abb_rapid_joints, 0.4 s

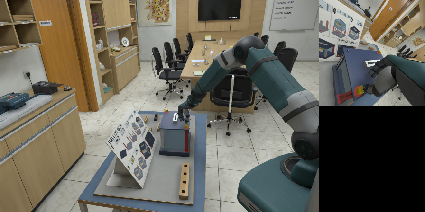R joints 0 45 92 6 0, 708 15 230, 0 0 -100, 100 0 0, 31, tips 15 24 124, 21 70 125, 4 70 125. Torso joints 817. Base. Camera -196 587 807, 83 -39 -41, -44 -90 -4
MoveAbsJ [0.0,45.3,91.8,6.0,0.0], vmax, fine, tool0;
g_MoveTo 30.6;
Set_thumb [15.0,24.4,123.6];
Set_index [20.9,70.3,125.2];
Set_middle [4.5,69.8,125.5];
Set_torso [816.9];
Set_base [0.0,0.0,0.0];

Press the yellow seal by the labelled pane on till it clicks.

MoveAbsJ [-0.1,43.5,92.8,6.8,-0.7], vmax, fine, tool0;
g_MoveTo 33.9;
Set_thumb [14.9,21.3,124.4];
Set_index [20.9,70.9,125.5];
Set_middle [4.5,70.2,125.5];
Set_base [0.3,0.0,0.0];
